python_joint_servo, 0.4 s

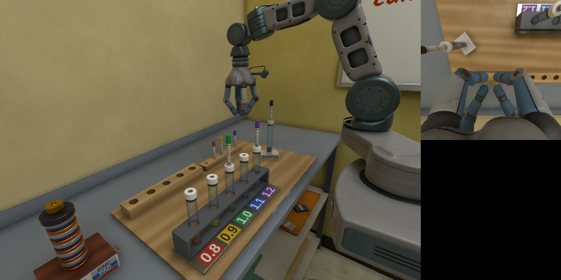R joints 56 -59 17 91 -2 73 -38, 542 -115 229, -1 1 -100, 73 68 0, 22, tips 0 -21 157, 21 0 157, 0 21 157, -20 0 157. Torso joints 591. Base. Camera 131 575 424, 59 -72 -36, -78 -62 -6
arm.servo_j([0.985, -1.032, 0.291, 1.590, -0.034, 1.271, -0.672])
arm.gripper.move(0.022)
arm.move_thumb(0.000, -0.021, 0.157)
arm.move_index(0.021, 0.000, 0.157)
arm.move_middle(0.000, 0.021, 0.157)
arm.move_ring(-0.020, 0.000, 0.157)
torso.move(0.591)
base.move(0.000, 0.000, 0.000)

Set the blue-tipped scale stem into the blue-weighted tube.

arm.servo_j([0.934, -0.831, 0.554, 1.370, -0.011, 1.219, -0.843])
arm.move_index(0.020, 0.000, 0.157)
arm.move_middle(0.000, 0.020, 0.157)
arm.move_ring(-0.021, 0.000, 0.157)
